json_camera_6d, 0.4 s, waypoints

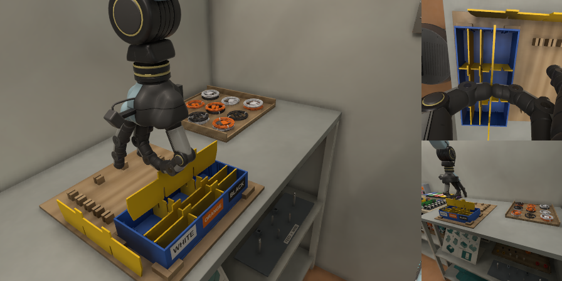R -93 54 583, 2 89 46, -80 -26 54, 0, tips 0 -11 158, 30 96 175, 0 8 161, -30 95 176. Base. Camera 1339, -5 -87 -49
{"arm": {"position": [-0.093, 0.054, 0.583], "rotation": [-0.601, 0.374, -0.706, -0.799, -0.260, 0.542], "gripper": 0.000, "thumb": [0.000, -0.011, 0.158], "index": [0.030, 0.096, 0.175], "middle": [0.000, 0.008, 0.161], "ring": [-0.030, 0.095, 0.176]}, "base": [0.000, 0.000, 0.000]}

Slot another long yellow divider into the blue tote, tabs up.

{"arm": {"position": [-0.092, 0.058, 0.586], "rotation": [-0.596, 0.369, -0.713, -0.802, -0.239, 0.547], "gripper": 0.000, "thumb": [0.000, 0.006, 0.145], "index": [0.030, 0.094, 0.176], "middle": [0.000, -0.019, 0.140], "ring": [-0.030, 0.095, 0.175]}, "base": [0.000, 0.000, 0.000]}
